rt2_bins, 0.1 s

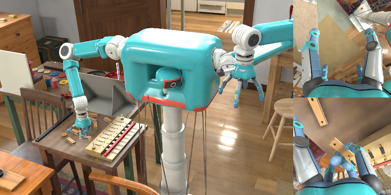R 167 -457 70, 1 -4 -100, -16 99 -4, 71, tips 0 -101 103, 15 0 125, 0 -17 79, -14 0 125. L 269 379 559, 0 0 -100, 1 -100 0, 126, tips 0 73 123, 73 0 123, 0 -73 123, -73 0 123. Base. Camera 1318 573 1162, -76 -41 -50, -45 89 -6

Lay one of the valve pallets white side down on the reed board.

0 124 142 131 128 129 120 113 128 128 128 128 128 128 128 128 128 128 128 128 128 128 128 128 128 128 0 128 128 128 128 128 128 128 128 128 128 128 128 128 128 128
